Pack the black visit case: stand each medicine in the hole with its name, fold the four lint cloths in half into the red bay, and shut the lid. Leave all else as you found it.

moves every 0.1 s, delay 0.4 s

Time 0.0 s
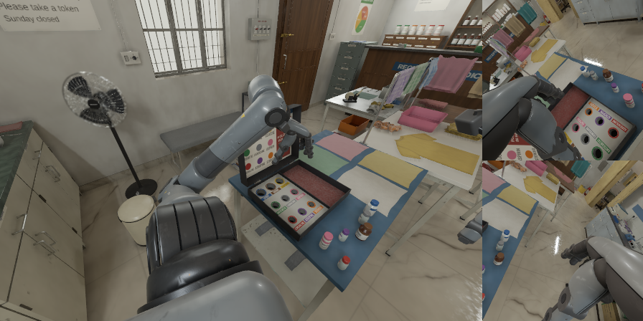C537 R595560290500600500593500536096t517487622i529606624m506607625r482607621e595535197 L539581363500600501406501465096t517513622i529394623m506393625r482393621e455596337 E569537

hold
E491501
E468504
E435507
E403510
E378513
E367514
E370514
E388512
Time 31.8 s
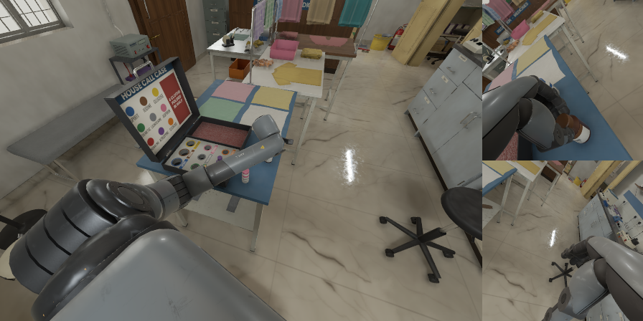C549 R600567259500600500559500581096t517487622i529606623m506607625r482607621e579516150 L532641391500600500468500405020t517471624i525434625m506435624r487460562e451609315 E535549

L500483500t501487496r500499498
L500471500t502487496r500499498
L499462500
L491461500t502485496i499508498m500507497r500499499
L480467501500499501500
L469477503500497501500
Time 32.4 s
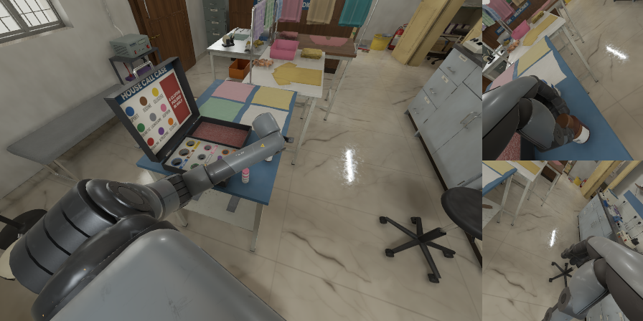C549 R600567259500600500559500581096t517487622i529606623m506607625r482607621e579516150 L532638391500600500469500405020t516471624i525434625m506435624r487459558e451608316 E535549

L461489503500497500500e474498496
L458497503500497500500
L457498503500497500500
L457499503499497500500
L458499503499497500500
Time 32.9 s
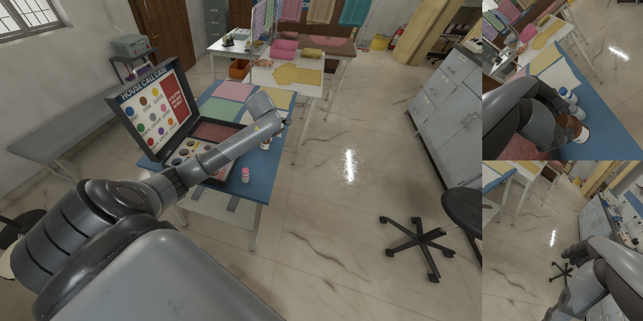C549 R600567259500600500559500581096t517487622i529606623m506607625r482607621e579516150 L523620392500600500471500404020t516470623i525434625m506435624r486457556e447605319 E535549

L458499502500497501500
L457499503500497501500
L457499503500496500500
L457499503500496500500
L458500502500497500500
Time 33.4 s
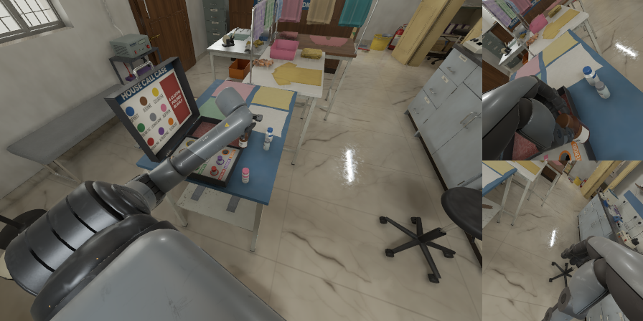C549 R600567259500600500559500581096t517487622i529606623m506607625r482607621e579516150 L500619393501600500476500403020t516470623i525434625m506435624r486457556e432606313 E535549

L458501502500497501500
L458501502500497501500
L457500502500496500500
L457501501500496500500
L458501501500497501500
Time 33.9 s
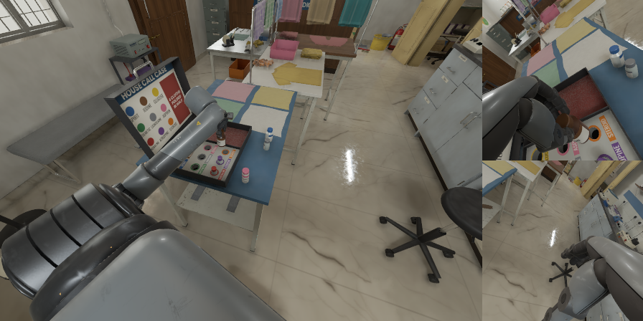C549 R600567259500600500559500581096t517487622i529606623m506607625r482607621e579516150 L476619395501600500482500402020t516470623i525434625m506435624r486457556e420605304 E535549

L458502502500497501500
L457502502500496500500
L460507502500496500500
L466516501e492498488
L477520500500498501500e495500489
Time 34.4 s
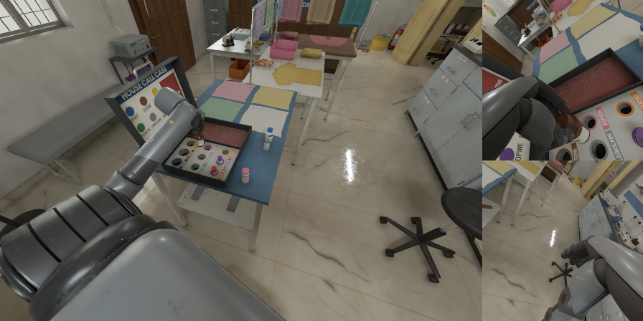C549 R600567259500600500559500581096t517487622i529606623m506607625r482607621e579516150 L452620396500600500488500401020t516470623i525434625m506435624r486457556e412604296 E535549

L490518500
L498513500
L500506500500500500500
L501501500
hold
